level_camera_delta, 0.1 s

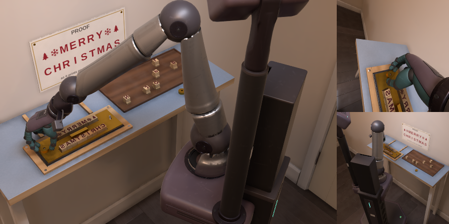R -352 970 939, 1 100 1, -100 1 4, 28, tips 15 25 125, 24 68 126, 6 69 126, -10 40 66, -22 39 60. Base. Camera 1013, 1 66 75, 100 -2 0

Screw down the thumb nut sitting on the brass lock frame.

R499500501499462500499t500499500i500501500m500500500r500500500l500500500 B500500500
